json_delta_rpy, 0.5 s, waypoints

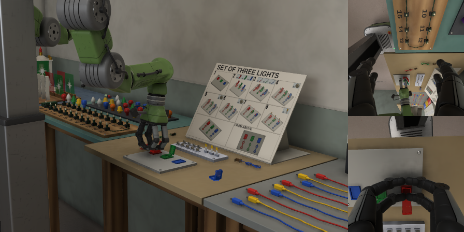R 330 -94 22, -14 1 -99, 9 100 0, 0, tips 18 -8 131, 18 6 131, -18 6 131, -18 -7 131. L 401 261 200, -6 -37 -93, 99 -14 -1, 126, tips 18 74 147, 18 -74 147, -18 -74 147, -18 74 147. Base. Camera -715 -1334 489, 66 72 -21, 73 -68 0

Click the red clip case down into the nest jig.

{"right": {"position": {"x": 1.0, "y": 0.6, "z": -12.8}, "rotation": {"roll": -0.1, "pitch": 0.0, "yaw": -0.1}, "thumb": {"thumb_x": 0.0, "thumb_y": 2.2, "thumb_z": -1.2}, "index": {"index_x": 0.0, "index_y": -4.7, "index_z": -2.1}, "middle": {"middle_x": 0.0, "middle_y": -5.9, "middle_z": -2.5}, "ring": {"ring_x": 0.0, "ring_y": 5.0, "ring_z": -2.1}}, "left": {"position": {"x": -0.1, "y": 0.0, "z": 0.1}}, "base": {"forward": 0.0, "left": 0.1, "turn_left": 0.0}}
